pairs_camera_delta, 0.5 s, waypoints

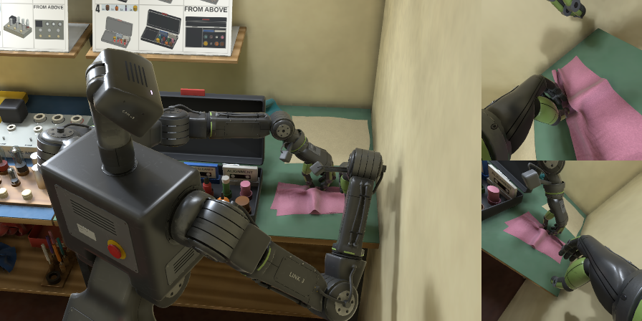R 266 93 1472, 4 77 64, 4 -64 77, 49, tips 14 15 125, 21 79 125, 4 79 126, -12 80 122, -28 82 110. L 219 72 1669, 4 78 63, -99 -4 12, 14, tips 15 -33 124, 21 -62 125, 4 -62 125, -13 -56 121, -28 -58 109. Base. Camera 1953, -4 -77 -63

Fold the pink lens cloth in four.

R: position x=+0 y=+0 z=+0 grip=+1 thumb thumb_x=+0 thumb_y=+0 thumb_z=+0 index index_x=+0 index_y=+0 index_z=+0 middle middle_x=+0 middle_y=-1 middle_z=+0 ring ring_x=+0 ring_y=-1 ring_z=+0 little little_x=+0 little_y=+0 little_z=+0 | L: position x=-1 y=+1 z=+2 rotation rx=+0.0 ry=+1.2 rz=-1.4 grip=-10 thumb thumb_x=+0 thumb_y=-4 thumb_z=+0 index index_x=+0 index_y=+6 index_z=+1 middle middle_x=+0 middle_y=+8 middle_z=+0 ring ring_x=+0 ring_y=+7 ring_z=+0 little little_x=+1 little_y=+7 little_z=+0 | base forward=+0 left=+0 turn_left=+0.0
